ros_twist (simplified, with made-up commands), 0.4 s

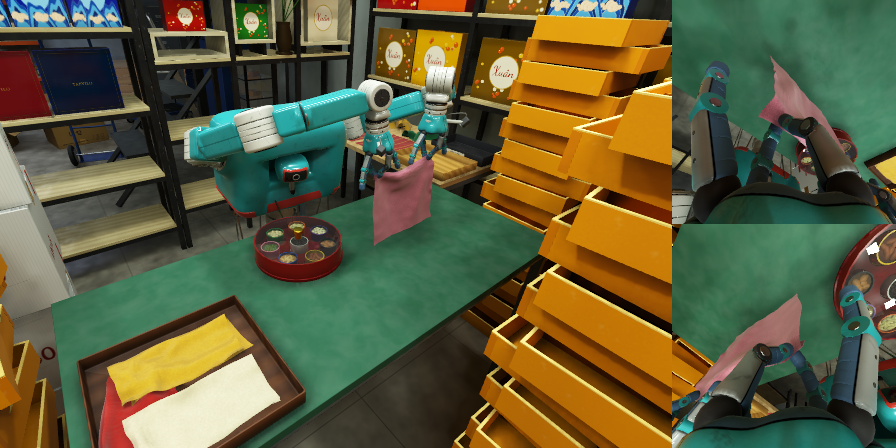R 444 82 254, 8 15 -99, -98 -14 -10, 0, tips 0 6 119, 75 0 122, 0 17 121, -76 0 122. L 440 275 272, 2 1 -100, 100 3 2, 0, tips 0 1 123, 75 0 122, 0 -8 127, -75 0 122. Base. Camera 1097 -560 648, -68 52 -52, 59 81 4

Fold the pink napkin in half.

right_twist: {linear: {x: -0.001, y: 0.001, z: 0.006}, angular: {x: 0.00, y: 0.00, z: 0.00}}
right_gripper: {position: 0.000}
right_thumb: {thumb_x: 0.000, thumb_y: 0.000, thumb_z: 0.000}
right_index: {index_x: 0.000, index_y: 0.000, index_z: 0.000}
right_middle: {middle_x: 0.000, middle_y: 0.000, middle_z: 0.000}
right_ring: {ring_x: 0.000, ring_y: 0.000, ring_z: 0.000}
left_twist: {linear: {x: 0.000, y: 0.000, z: 0.000}, angular: {x: 0.00, y: 0.00, z: 0.00}}
left_gripper: {position: 0.000}
left_thumb: {thumb_x: 0.000, thumb_y: 0.000, thumb_z: 0.000}
left_index: {index_x: 0.000, index_y: 0.000, index_z: 0.000}
left_middle: {middle_x: 0.000, middle_y: 0.000, middle_z: 0.000}
left_ring: {ring_x: 0.000, ring_y: 0.000, ring_z: 0.000}
cmd_vel: {linear: {x: 0.000, y: 0.000}, angular: {z: 0.000}}
